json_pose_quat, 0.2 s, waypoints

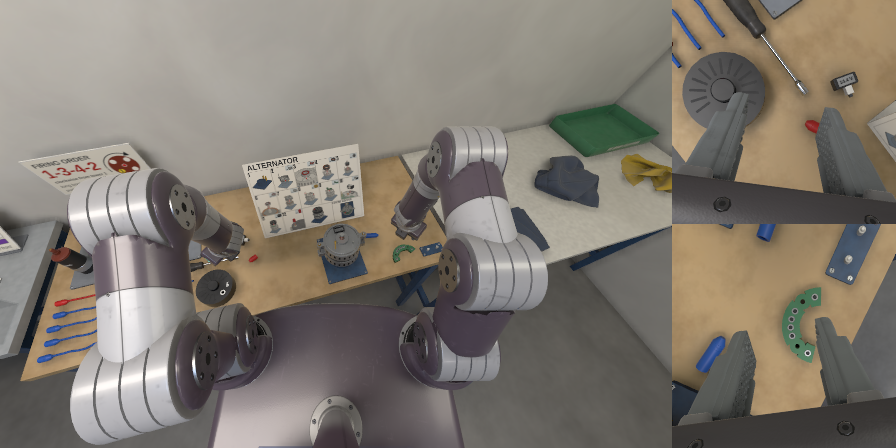R 435 -242 157, 29 -24 -92, -65 -76 -1, 46. L 332 344 222, 28 47 -83, 86 -52 -1, 52. Base. Head 0 58. Camera 10 0 882, 53 0 -85, 0 -100 0
{"right": {"position": [0.435, -0.242, 0.157], "rotation": [0.065, 0.920, -0.342, 0.183], "gripper": 0.046}, "left": {"position": [0.332, 0.344, 0.222], "rotation": [0.144, -0.834, -0.471, -0.249], "gripper": 0.052}, "base": [0.000, 0.000, 0.000], "head": [-0.001, 1.011]}

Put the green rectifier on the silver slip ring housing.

{"right": {"position": [0.434, -0.257, 0.110], "rotation": [0.096, 0.869, -0.449, 0.185]}, "left": {"position": [0.333, 0.344, 0.221], "rotation": [0.144, -0.834, -0.471, -0.248]}}
